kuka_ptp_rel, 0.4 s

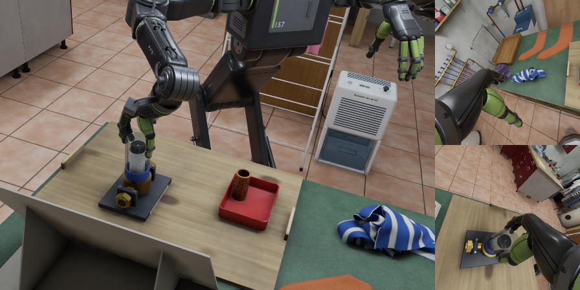R joints 98 65 -107 64 83 -115 155, 396 -579 162, 2 1 -100, -93 -36 -2, 59, tips 16 9 124, 24 83 125, 6 82 125, -10 42 56, -22 42 51. L joints 100 13 -70 92 64 -103 72, 505 -12 363, 0 0 -100, -100 0 0, 96, tips 15 12 123, 21 -106 124, 4 -106 125, -13 -107 122, -28 -104 102. Torso joints 426. Base. Camera 1205 -846 777, -71 41 -57, 42 90 12

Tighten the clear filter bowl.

R: PTP_REL {A1 5.63, A2 9.75, A3 -3.92, A4 22.85, A5 -15.99, A6 9.46, A7 -24.07}
R: GRIP(62.6)
R: SET_thumb({thumb_x -1.4, thumb_y 0.9, thumb_z 0.0})
R: SET_middle({middle_x 1.0, middle_y -0.4, middle_z 1.0})
R: SET_ring({ring_x 0.1, ring_y -1.6, ring_z 5.3})
R: SET_little({little_x 0.4, little_y -2.9, little_z 5.3})
L: PTP_REL {A1 -0.04, A2 0.03, A3 -0.01, A4 0.05, A5 -0.02, A6 0.01, A7 0.02}
